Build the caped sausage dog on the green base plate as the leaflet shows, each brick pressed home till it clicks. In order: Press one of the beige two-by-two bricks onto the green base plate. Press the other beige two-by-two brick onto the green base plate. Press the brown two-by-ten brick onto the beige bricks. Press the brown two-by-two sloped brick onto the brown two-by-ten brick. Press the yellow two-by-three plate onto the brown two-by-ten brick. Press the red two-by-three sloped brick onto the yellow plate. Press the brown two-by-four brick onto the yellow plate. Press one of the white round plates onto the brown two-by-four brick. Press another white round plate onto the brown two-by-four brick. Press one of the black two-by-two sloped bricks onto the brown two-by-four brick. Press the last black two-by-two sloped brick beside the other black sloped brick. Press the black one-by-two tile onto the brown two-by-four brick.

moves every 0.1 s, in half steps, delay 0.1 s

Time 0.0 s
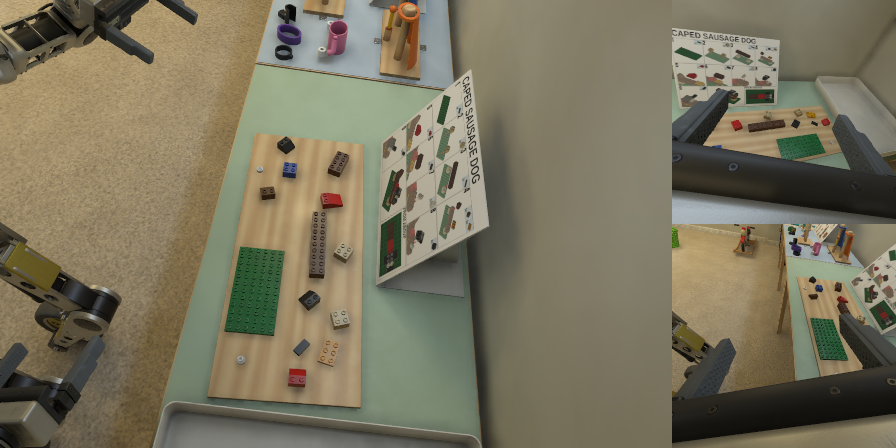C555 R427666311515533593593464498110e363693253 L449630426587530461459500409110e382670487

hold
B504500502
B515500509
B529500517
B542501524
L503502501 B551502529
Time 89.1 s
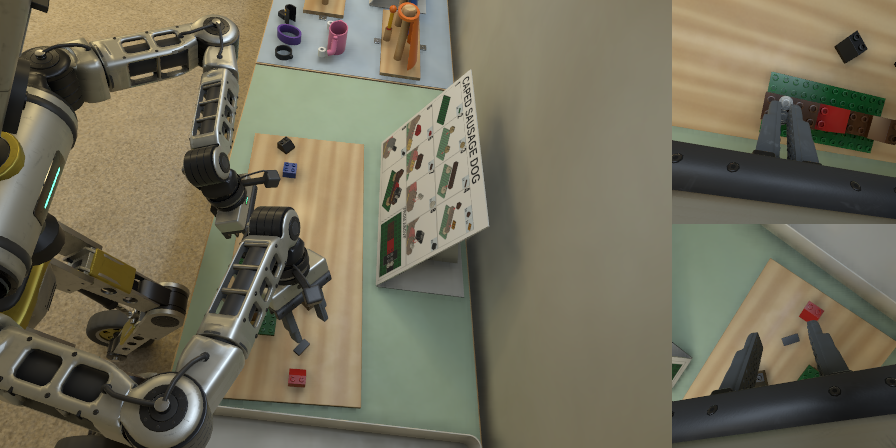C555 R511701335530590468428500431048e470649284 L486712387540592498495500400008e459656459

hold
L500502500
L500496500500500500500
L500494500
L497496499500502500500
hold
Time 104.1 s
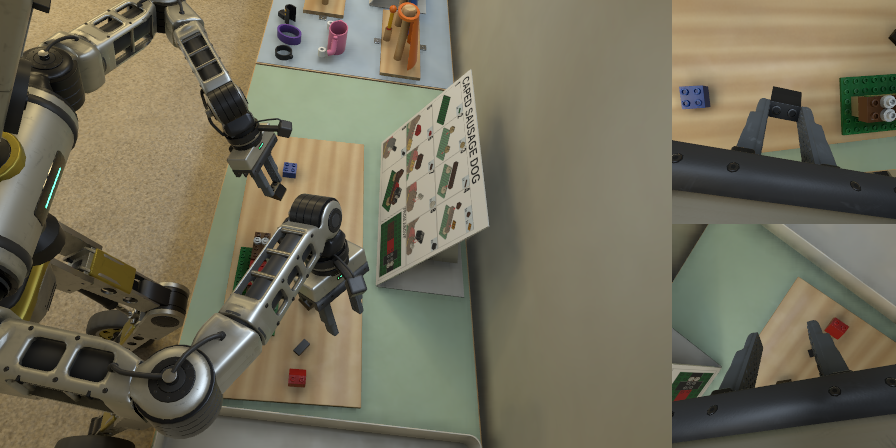C555 R525694336530590468428500430048e472646291 L490711415540591487468500405030e429656486

L494478396500480500500
L495478398500482500500
L495482398498482501500
L494500410497480499500
L495516428499480498500
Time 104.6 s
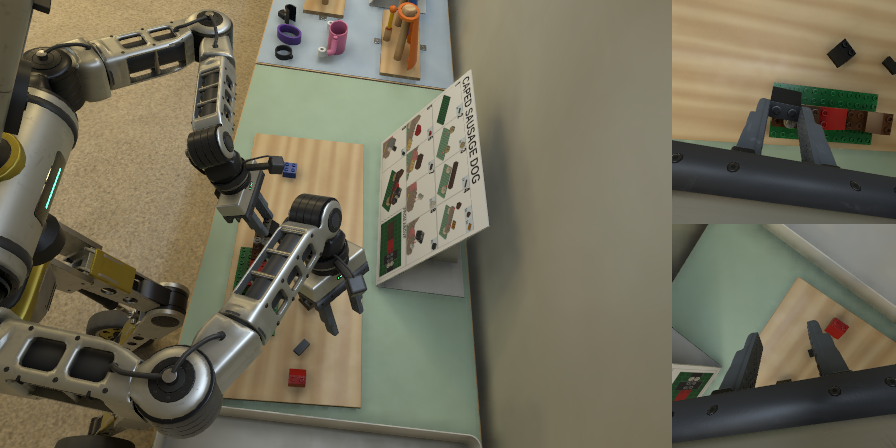C555 R525695336530590468428500430048e472646291 L488706387542591494486500401030e455656464

L497524461500488500500
L500526487
L500516500
hold
L500500500500498500500
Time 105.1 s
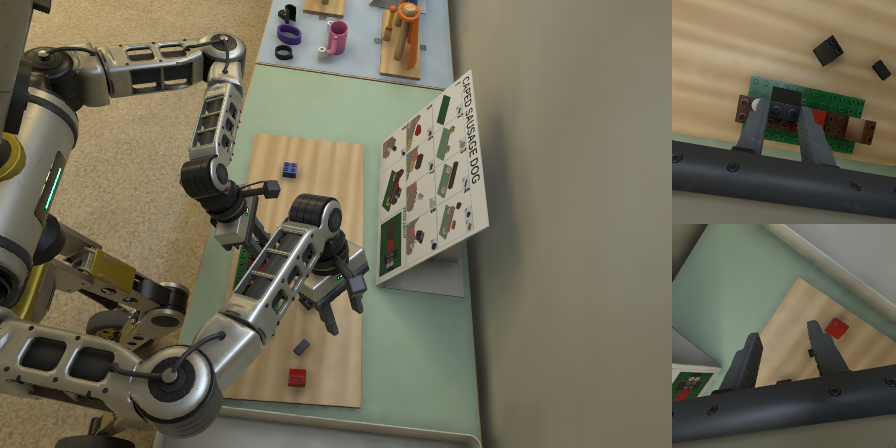C555 R525695336530590468428500430048e472646291 L487711379542591497494500400030e462660453

hold
hold
L499500503
L500502504
hold
L501502502
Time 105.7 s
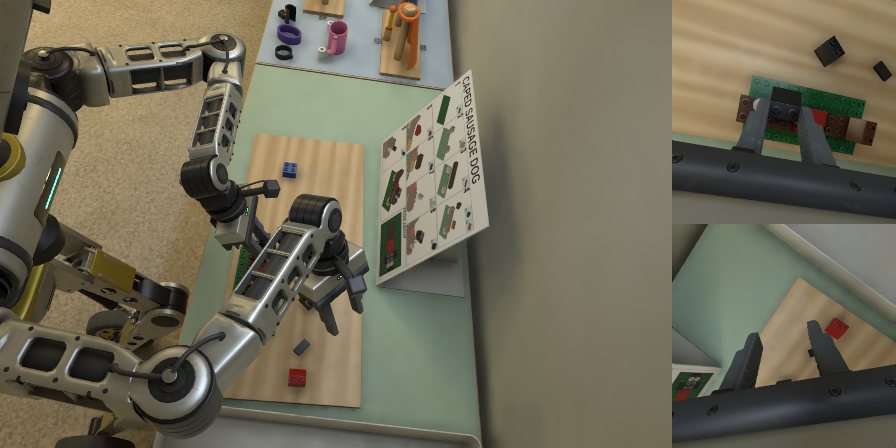C555 R525695336530590469428500430048e472646291 L487711380542591498495500400030e462660453

L501502502
L500506500
L500512500
L500516500e500500500
L500514500
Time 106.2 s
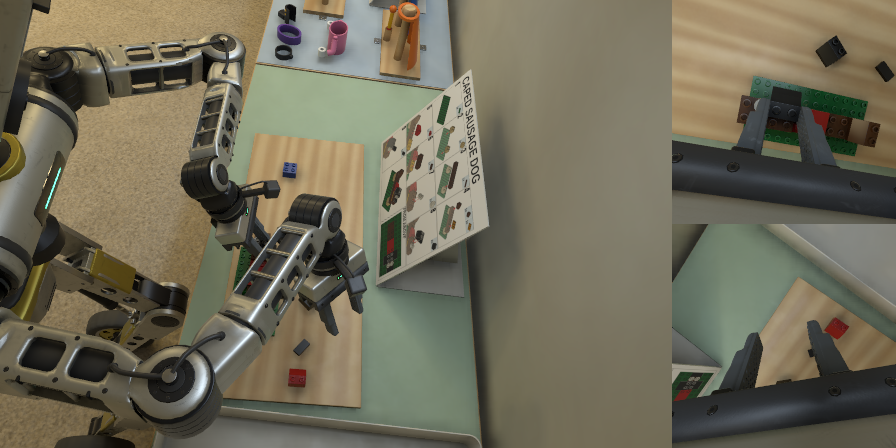C555 R525694336530590469428500430048e472646291 L488712380543590498495500400030e462661453

hold
L500508500
L500502500
hold
hold
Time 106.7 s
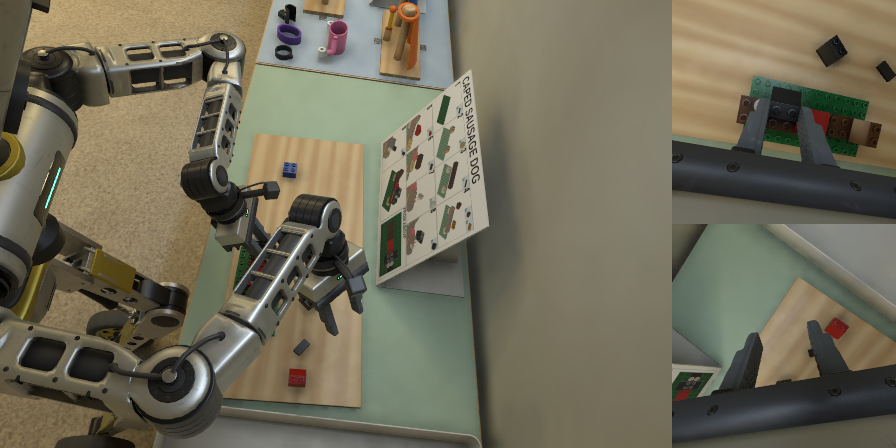C555 R525695336530590468428500430048e472646291 L488712380543590498494500400030e462660453

L500502500500498500512
hold
hold
hold
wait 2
R484498488500496500500 L502486499500506500500
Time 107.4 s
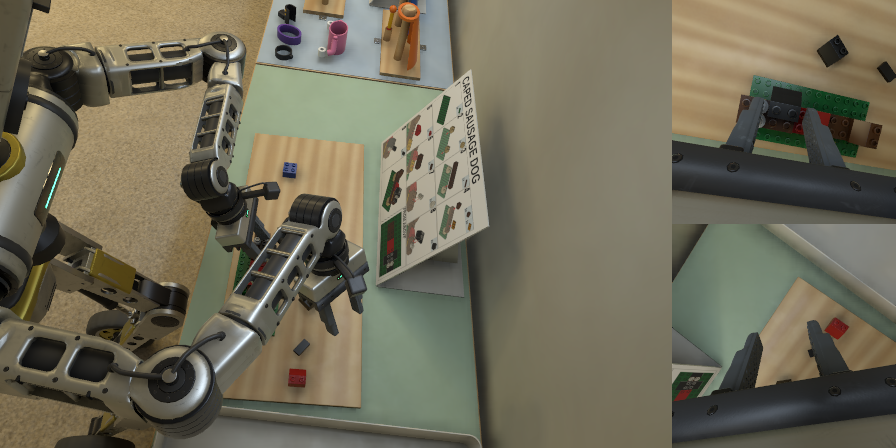C555 R525695336530590469428500430048e472646291 L488713380543590498495500400042e462660453

R466496475500490500500 L504474498500514500500
R449492462500486500500 L510474492499522498500
R437490452501482502500 L517484486499528498505
R426488444501480502500 L531498478500532500500
R420486441501478502500 L540508473500534500500
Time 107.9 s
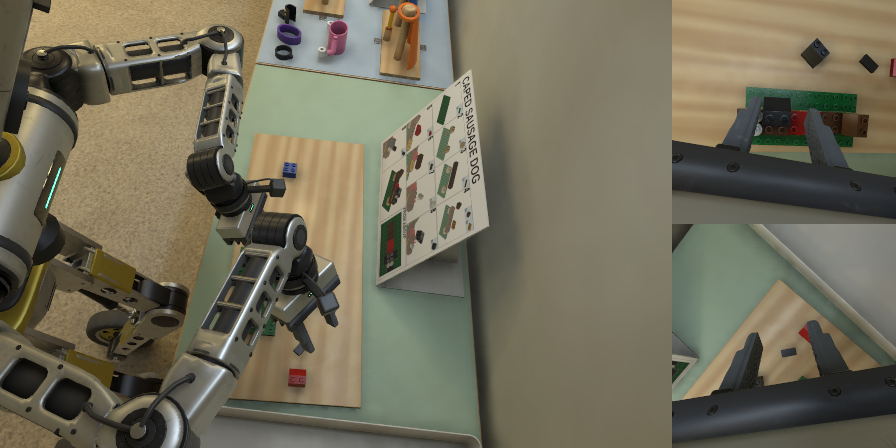C555 R513693327534590473437500422048e467645277 L491708378542590490477500403047e461657455

R419488439501478502500 L545516471500534500500
R419488439499478503500 L549522469500536500500
R425488443499480503500 L551528468499536498500
R435490451499482503500 L552532470499534498500
R450492463501486502500 L542532473499534498500
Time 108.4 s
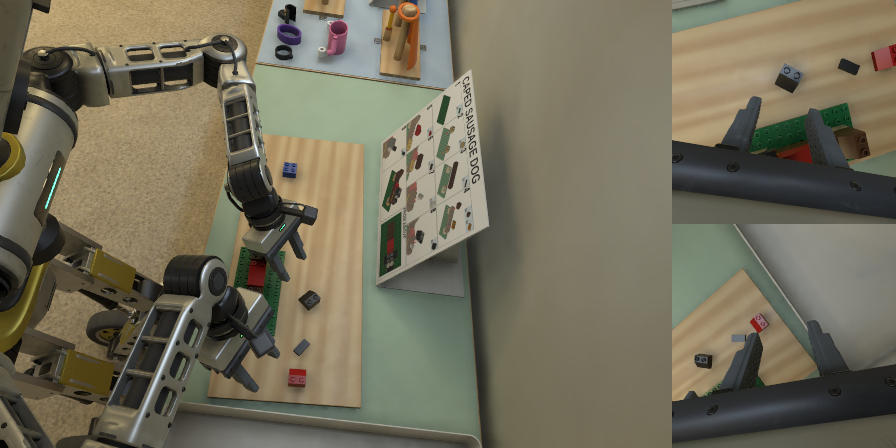C555 R491689311538590480454500411048e451645254 L504714369536590477446500416047e463659452

R465496474501490502500 L530528479499532498500
R482498487 L515526490499524498500
L504522495500516500500
L500512500
L500504500
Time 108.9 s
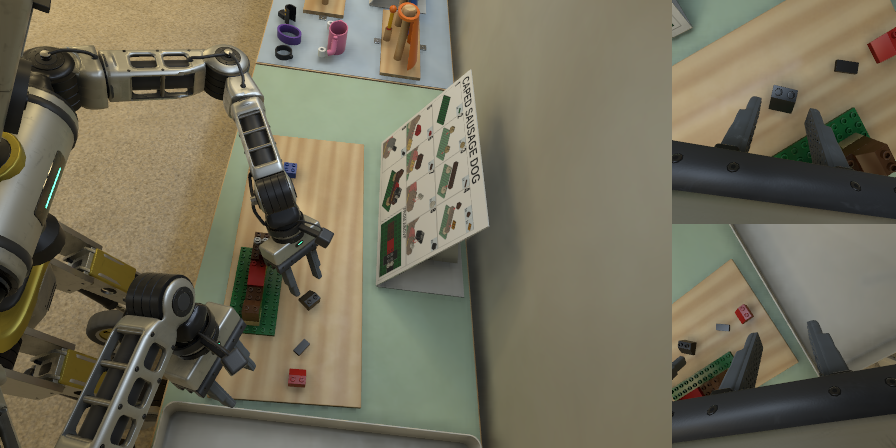C555 R485688306539591483460500408048e442646247 L510721365531590469428500430047e464663448

hold
hold
L504514495500502500500
L509528491
L511534487
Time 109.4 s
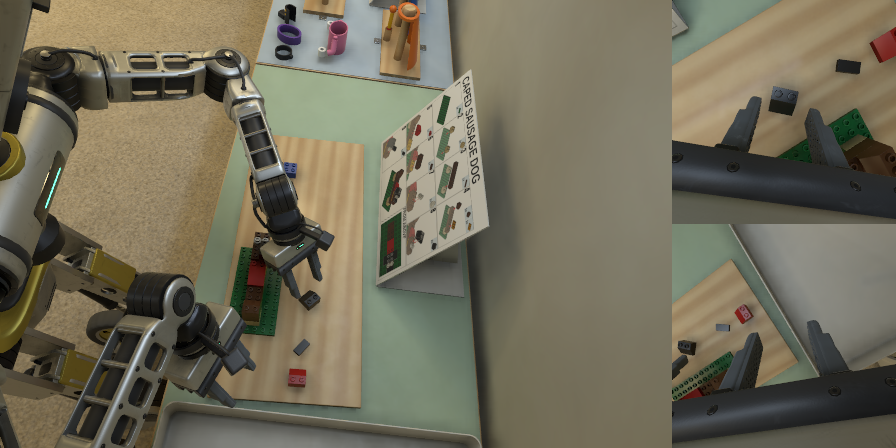C555 R485688306539591483460500408048e442646247 L510723365530590469428500431047e464664448

L512532489e506510481
L509526491
L506518494
L503510496
hold
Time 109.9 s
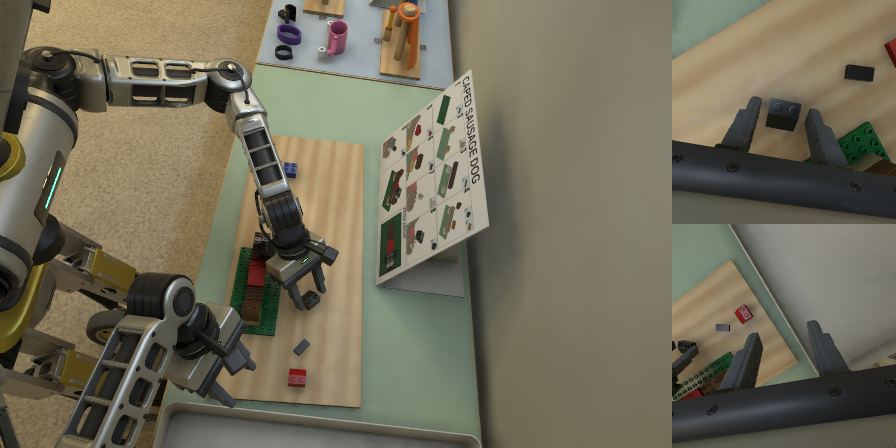C555 R485688306539591483460500408048e442646247 L513730362530590469428500431047e465667444

L502500499
L502500499498500501460
L500500500498500501460
L501500502500500500460
L500500500500500500490
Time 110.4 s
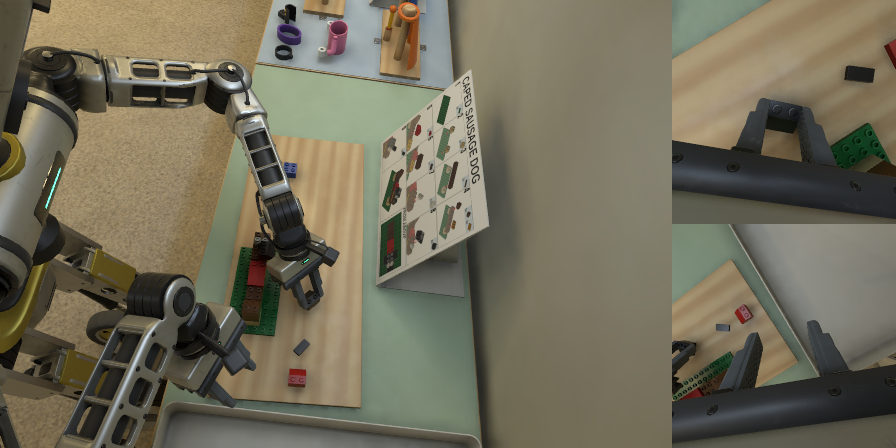C555 R485688306539591483460500408048e442646247 L513730362530590468428499431031e465668443

L500500500500500500490
L500500500500500500490
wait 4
L500476500
L498450501500498500500
L496432502500486500500
L492426507500474500500
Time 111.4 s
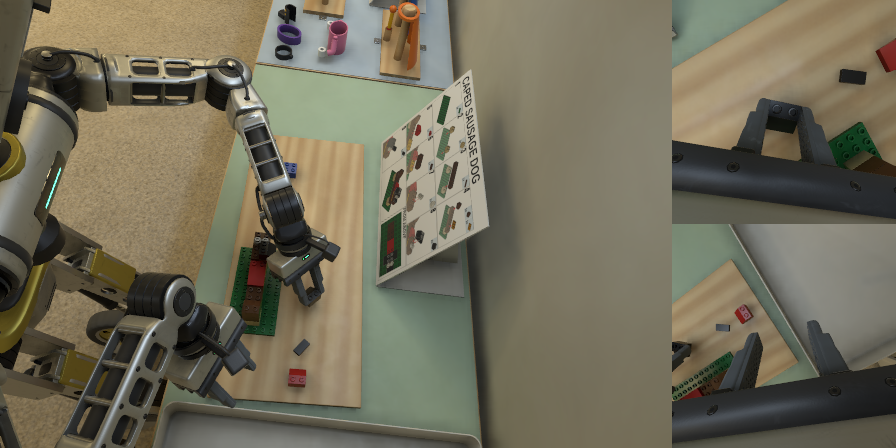C555 R485688306539591483460500408048e442646247 L513725362530590468428500430031e465665444

L478430514500466500500
L462442523500464500500
L445456532500464500500
L431466540501464502500
L421472543501466502500e488478527
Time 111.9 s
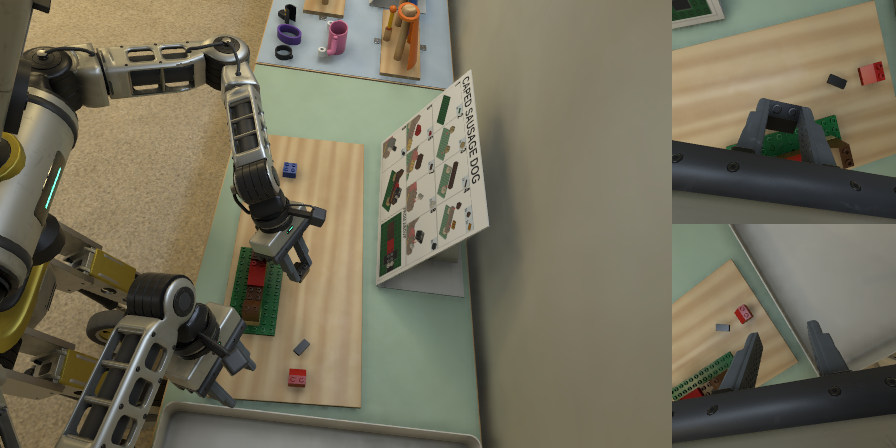C555 R485688306539591483460500408048e442646247 L504708367539590478452500412031e464657449

L420478541503466501500e490478524
L428492539501464502500
L441508534501464502500
L461528521501470502500
L480540509501478502500
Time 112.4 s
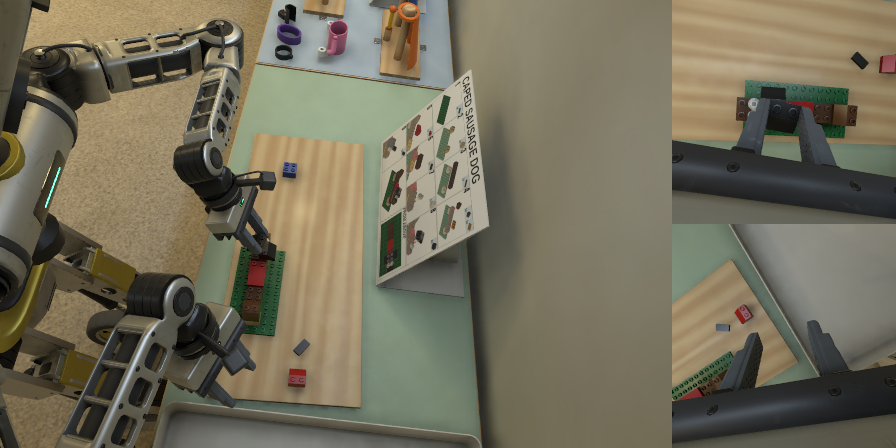C555 R485688306539591483460500408048e442645247 L485704378544590493484499401031e462654455

L493536504
L499526503
L500514500
hold
hold
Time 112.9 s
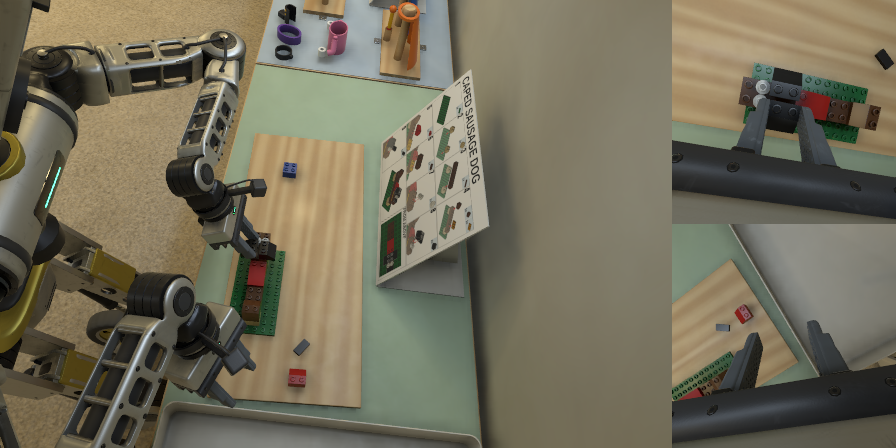C555 R485688306539591483460500408048e442645247 L482711380544590497494500400031e462659453

hold
L504500503500498500500
L506502503
hold
hold
L501500502
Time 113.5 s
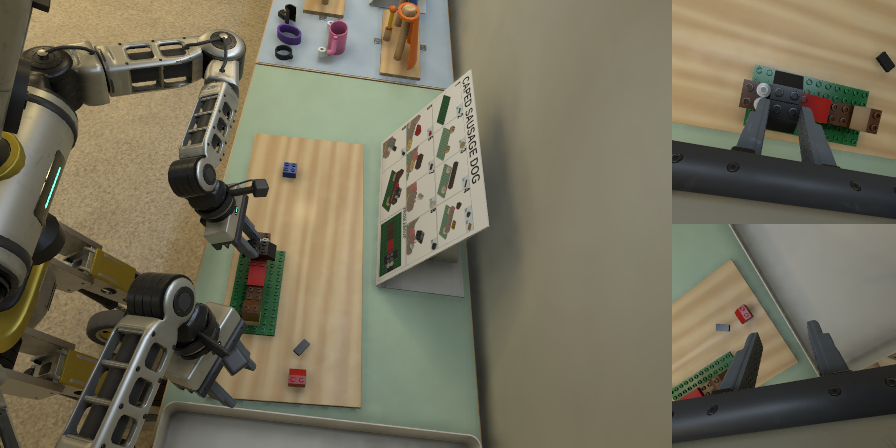C555 R485688306539591483460500408048e442645247 L483712380544590498495500400031e462659453

hold
L500502500
L500506500
L500512500
L500518500501500502500
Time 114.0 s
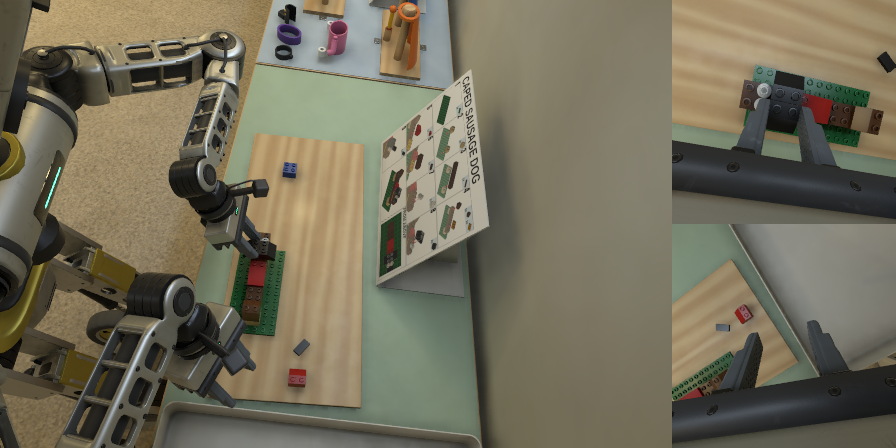C555 R485688306539591483460500408048e442645247 L483712380544590498495500400031e462659454

hold
hold
L500508500
L500502500
hold
hold
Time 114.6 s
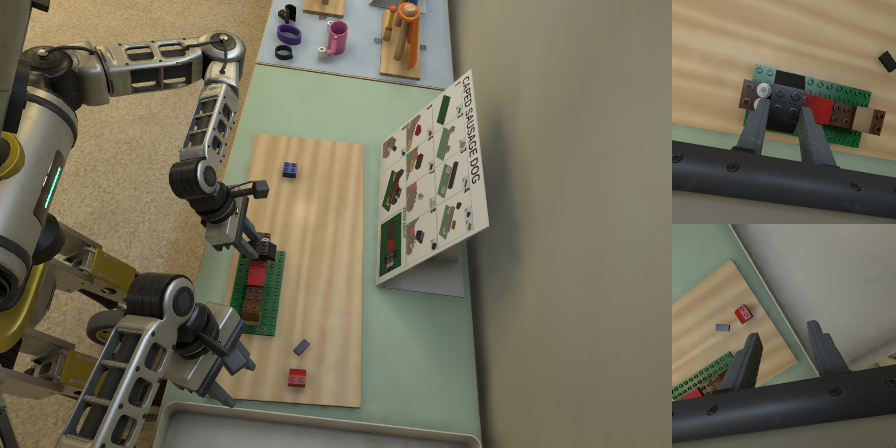C555 R485688306539591483460500408048e442646247 L483713380544590498495500400031e462660453

L500496500
L500492500500500500500
L499492498499500494500
L496496497499500489500
L496498497499500489500
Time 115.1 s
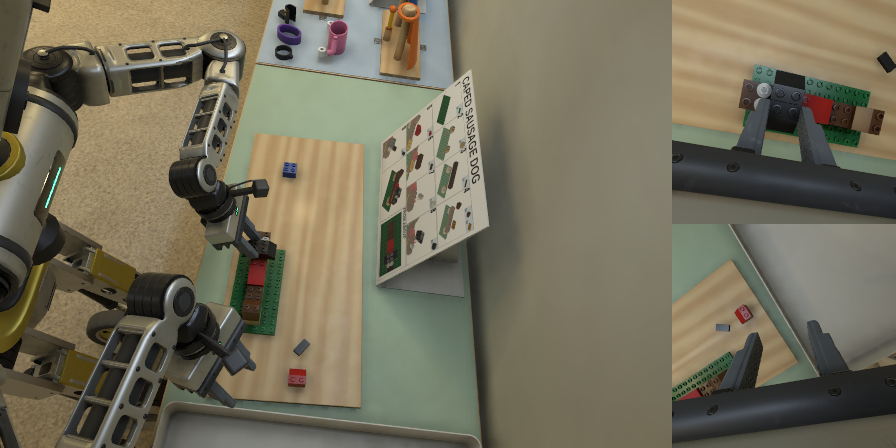C555 R485688306539591483460500408048e442645247 L483712380545589498495500400031e462659453

L498498496499500489500
hold
hold
hold
L503502501500500504500
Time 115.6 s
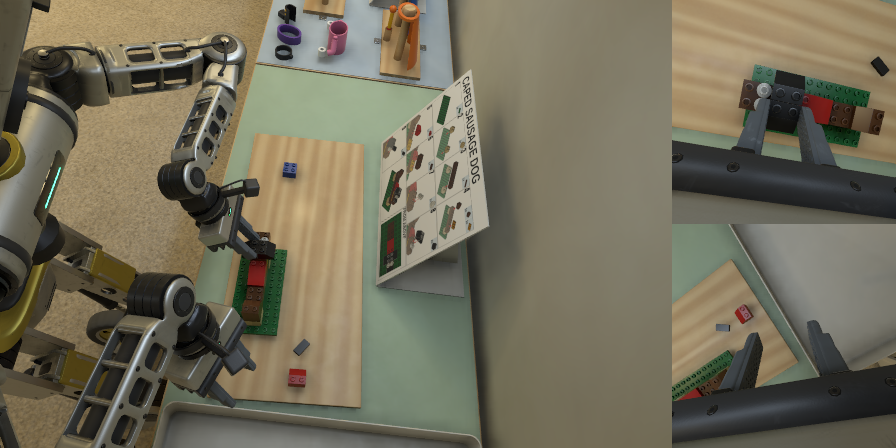C555 R485688306539591483460500408048e442645247 L483712380551586497495500400031e462660453

L507504501498500508500
L507504501499500510500
L507504501499500507500
L504502500500500504500
hold
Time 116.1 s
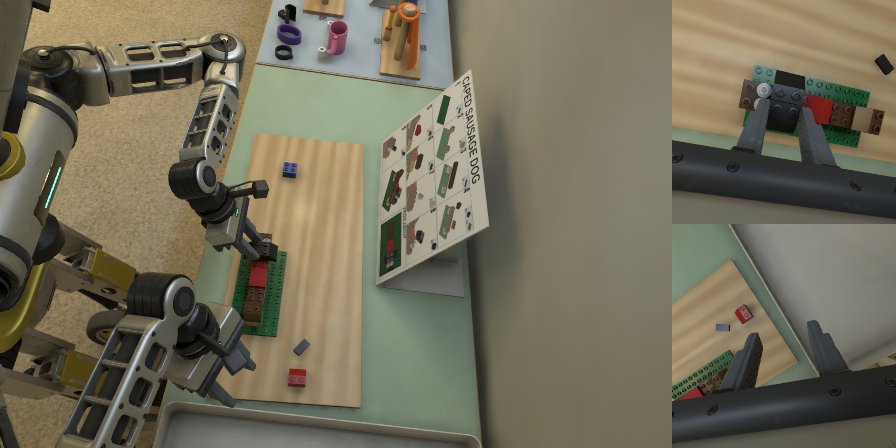C555 R485688306539591483460500408048e442645247 L484713380545589497495499400031e462660453

hold
L500502500500500500512
hold
hold
hold
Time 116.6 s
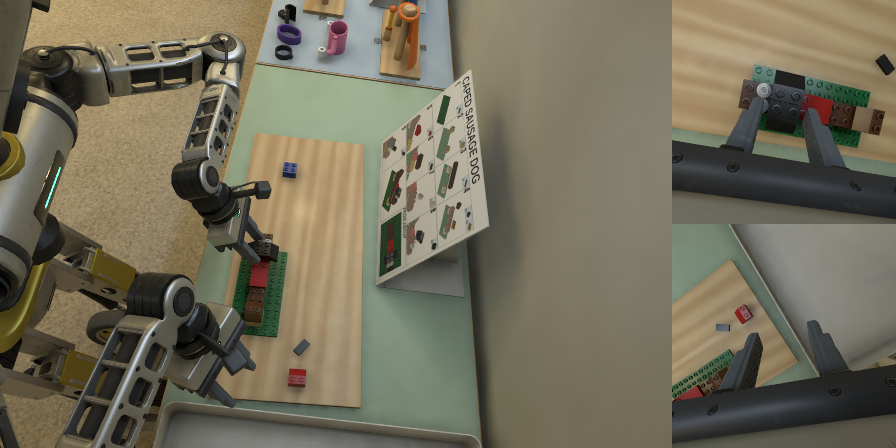C555 R485688306539591483460500408048e442645247 L484713380544590497495499400043e462660453

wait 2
L499480498500504500500e502480499
L502460495500508500500
L512458480500518500500
L523468462500526500505
L535490440500530500500
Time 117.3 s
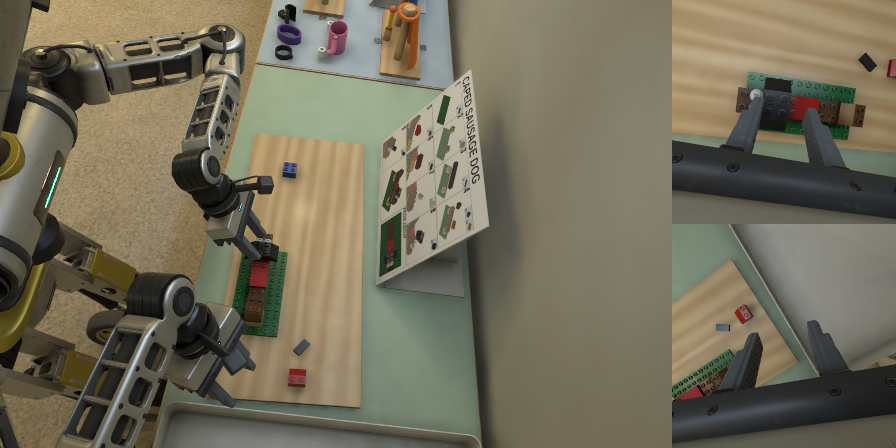C555 R485688306539591483460500408048e442645247 L486706377544590492485499401044e462655453

L545512423500532500500
L546526418501532497500
L546530418499532498500
L547530415499530498500
L546532418499530498500
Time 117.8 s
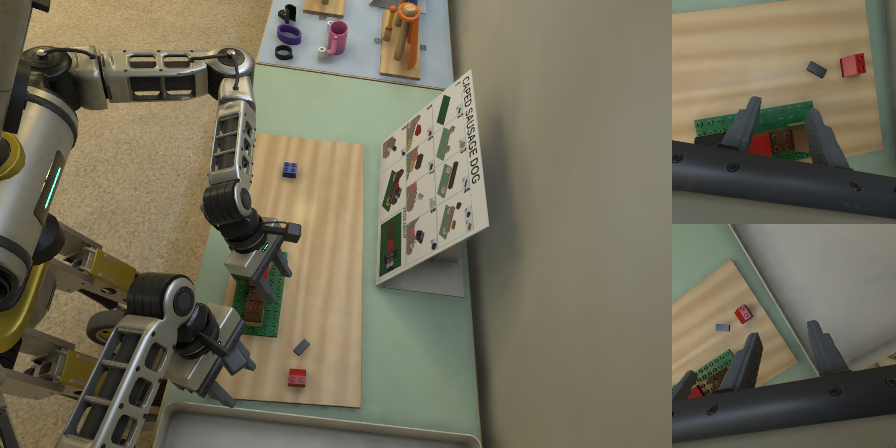C555 R485688306539591483460500408048e442645247 L498710355540590480456499410048e468657440

L540540428499530498500
L533546443499528498500
L519546467499520498500
L507538487499512498500
L501524497499506498500
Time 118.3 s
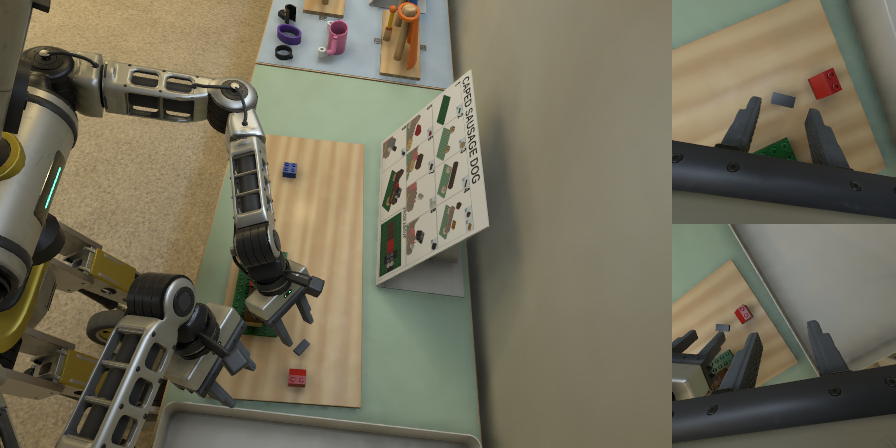C555 R485688306539591483460500408048e442645247 L507721340535589472437500423048e470663426

hold
hold
hold
L504514495e501500493
L509528491
L512532489
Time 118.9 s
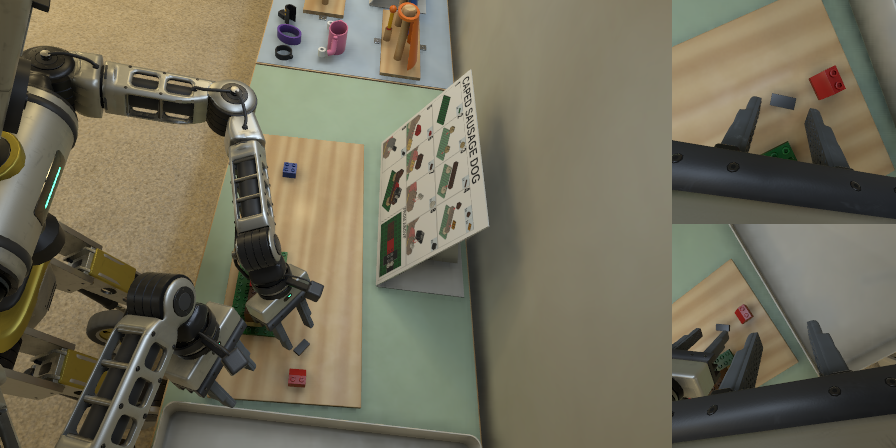C555 R485688306539591483460500408048e442645247 L507724340535589471435500424048e469665425

L512532489
L510526490
L506518494
L504510498
L502504499
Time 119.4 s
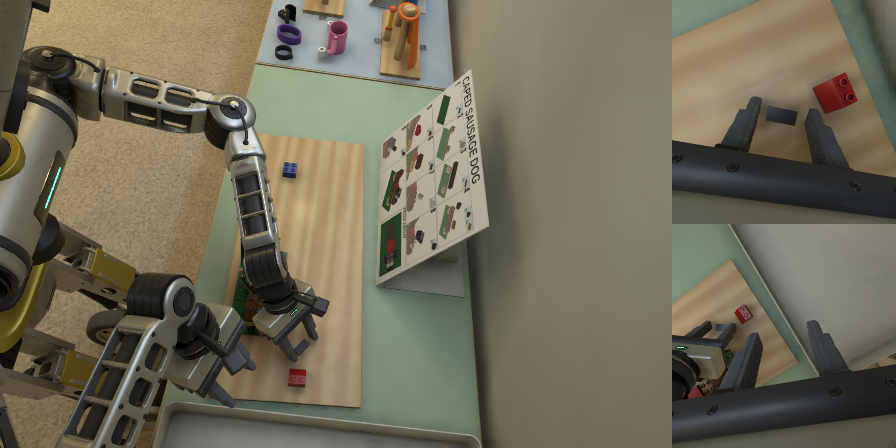C555 R485688306539591483460500408048e442645247 L510732337535589471436500424048e469669421

hold
hold
L500500500500500500460
L500500500500500500460
L500500500500500500461
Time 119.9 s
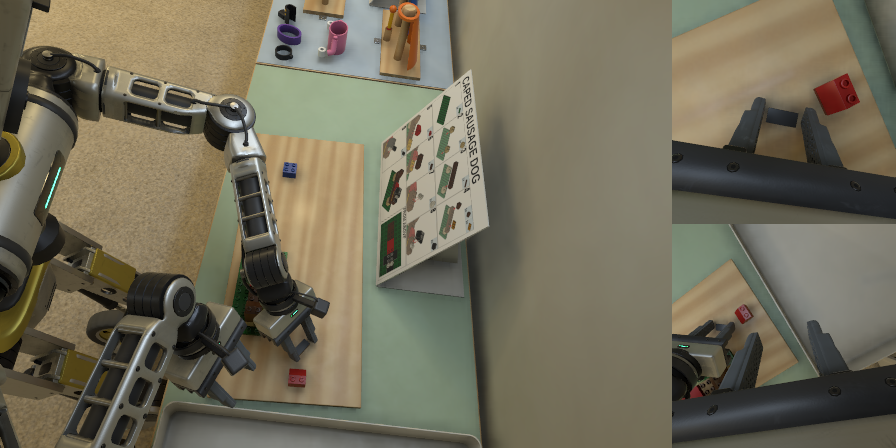C555 R485688306539591483460500408048e442645247 L510732337535589471435500424031e469669421

hold
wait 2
L499482503500504500500
L496460509500512500500
L487446530500522500500
L475444555500530500500
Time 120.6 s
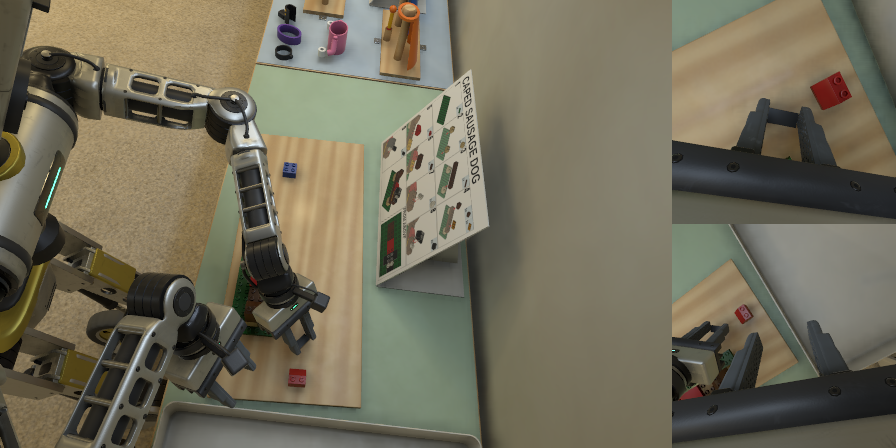C555 R485688306539591483460500408048e442645247 L509726339533589468431500428031e469667423

L467448573501534502500
L464454584501536502500
L463456586501536502500
L463456586500536500500
L461456587500536500500
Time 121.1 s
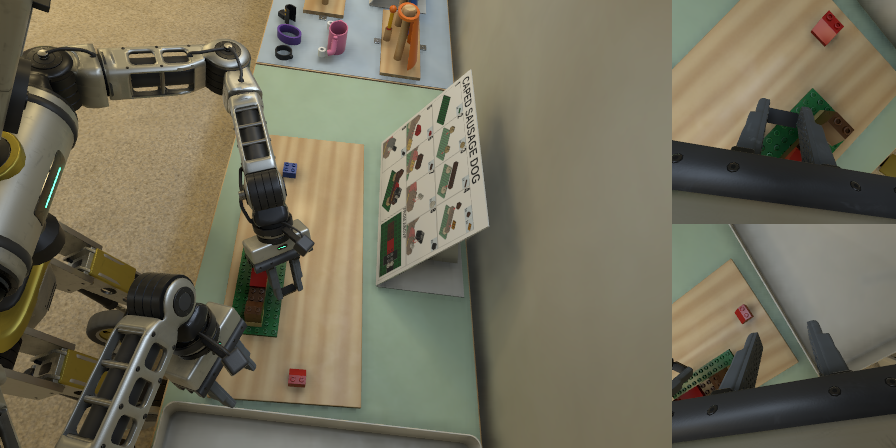C555 R485688306539591483460500408048e442645247 L500713360522589460411501454031e465659447

L461456587501536502500
L463458586501538502500
L464466584499538503500
L468492567499536503500
L477518549501534502500
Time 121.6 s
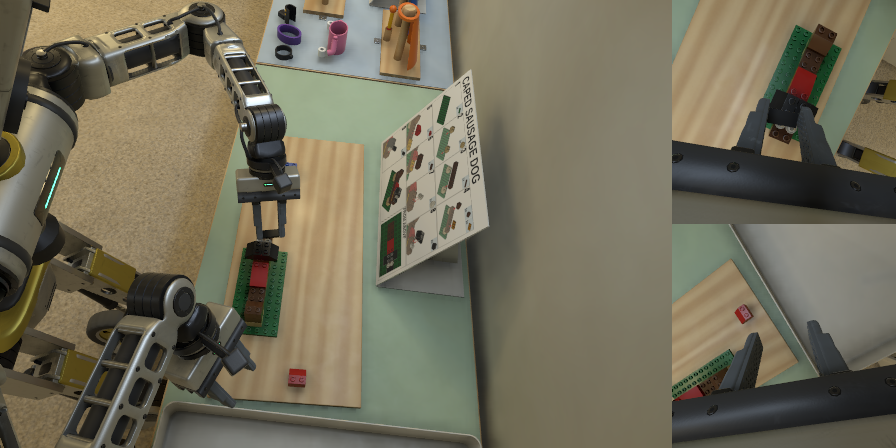C555 R485688306539591483460500408048e442645247 L490702383507589454401500487031e451655469

L486540528501528502500
L493550513500518500500e496512502
L497542504500510500500e501512497
L501526502e501512497
Le500502500
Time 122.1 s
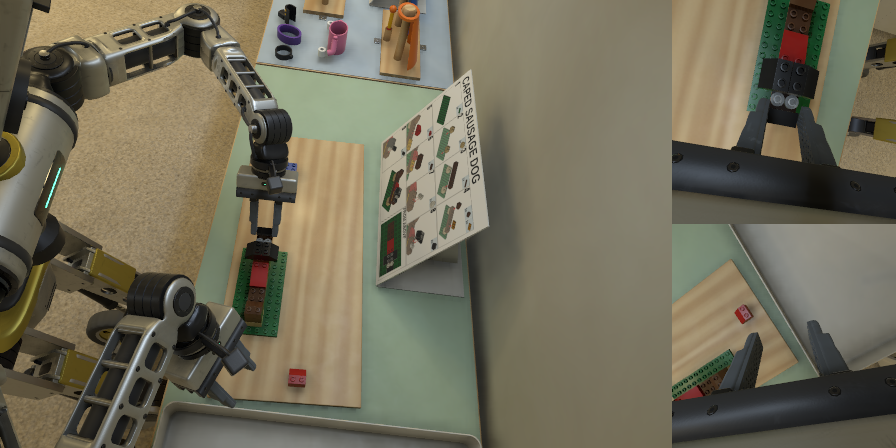C555 R485688306539591483460500408048e442645247 L487712388497589454400500506031e447659473

L500504500
hold
hold
L499500498
L497500495
L498502496
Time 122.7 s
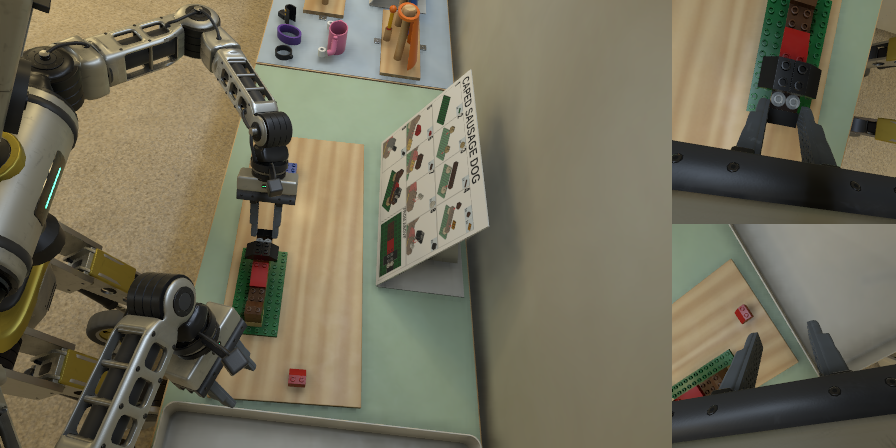C555 R485688306539591483460500408048e442646247 L487713388497589454400500506031e448659472

hold
L502504499
L500506500
L500512500
L500518500502500499500
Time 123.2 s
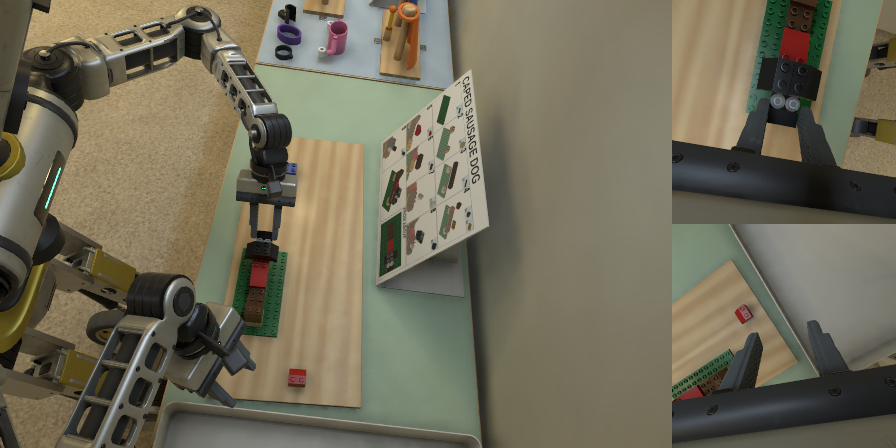C555 R485688306539591483460500408048e442646247 L487714388497589454400500506031e448660472

hold
hold
L498506501
L500502500
hold
L500500500500500500500
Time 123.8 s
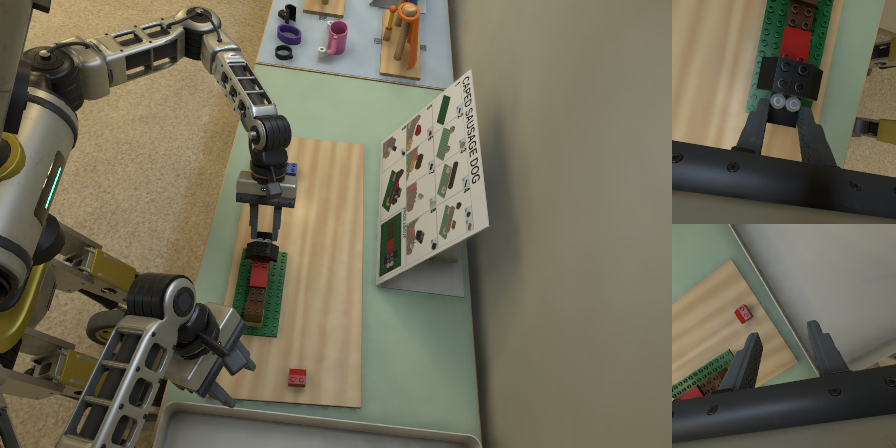C555 R485688306539591483460500408048e442646247 L487715388498589455400500506031e448660472

hold
hold
L500500500500500500512
hold
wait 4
L501490502500492500500
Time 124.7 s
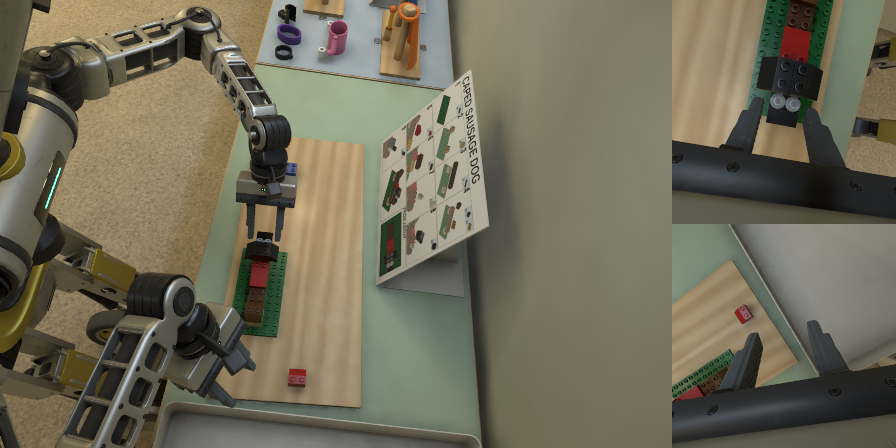C555 R485688306539591483460500408048e442646247 L487715388498589455400500506043e448660472

L502480504500484500500
L502470508503476501500
L501464515503468501537
L504454525502464499500
L504450532503464501500
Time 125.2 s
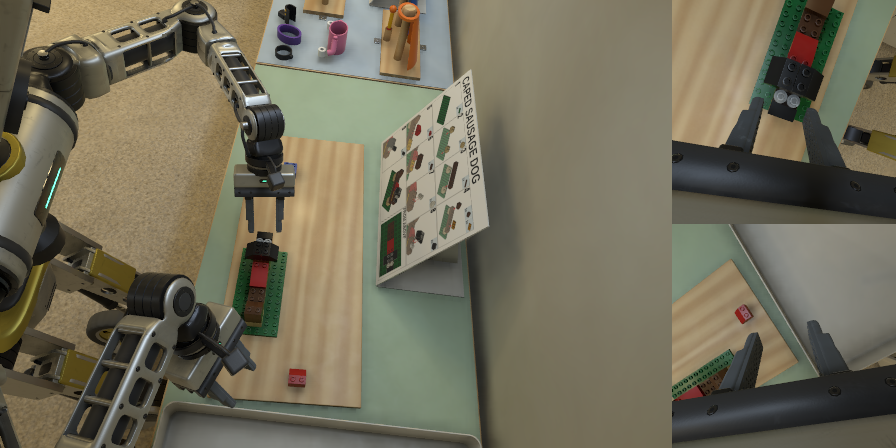C555 R485688306539591483460500408048e442646247 L487709390506590456401500488044e446657475

L502454533503466501500
L502460529501470502500
L502470520501476502500
L500480513503484501500
L501490506502492499500
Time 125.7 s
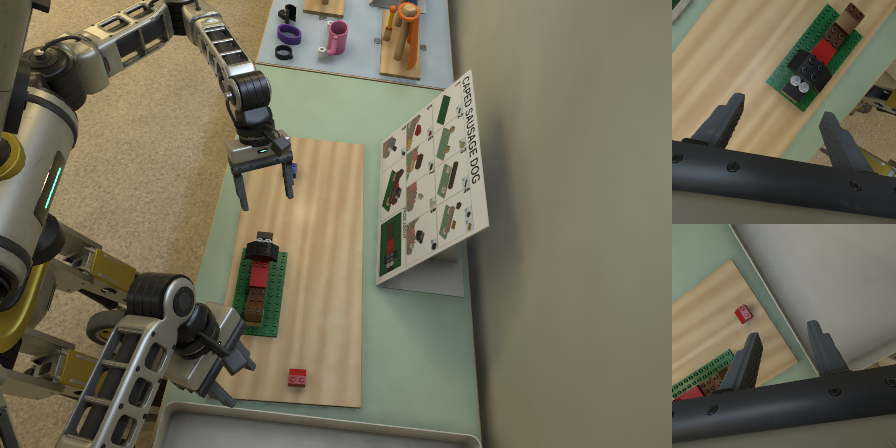C555 R485688306539591483460500408048e442646247 L488697397518590461409500458080e440651479

hold
hold
hold
hold
hold
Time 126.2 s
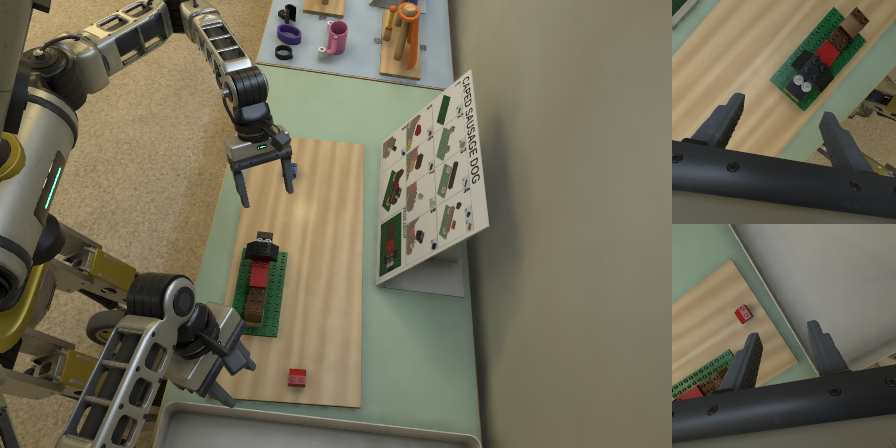C555 R485688306539591483460500408048e442646247 L488696398519591462411500455080e439651480

hold
hold
hold
hold
hold
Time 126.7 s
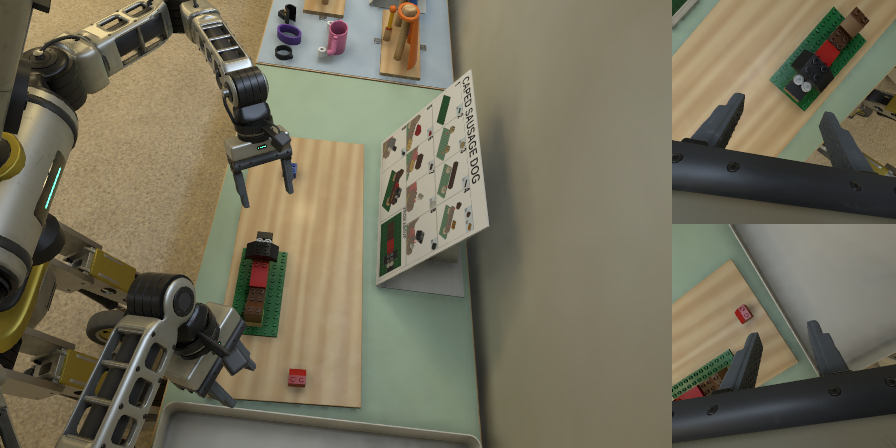C555 R485688306539591483460500408048e442646247 L488696398519591462411500455080e439651480

done
